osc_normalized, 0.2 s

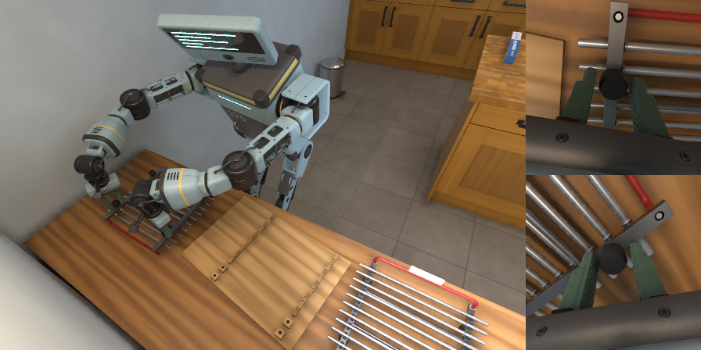R 661 -239 883, 0 0 -100, 95 -30 0, 35. L 622 39 883, 0 0 -100, -1 -100 0, 35. Base. Camera 811 745 1754, -50 -49 -71, -64 77 -8

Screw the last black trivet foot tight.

[0.000, 0.000, 0.000, 0.000, -0.002, 0.712, 0.37, -0.003, 0.003, -0.002, 0.001, -0.003, 0.714, 0.37, 0.000, 0.000, 0.000]
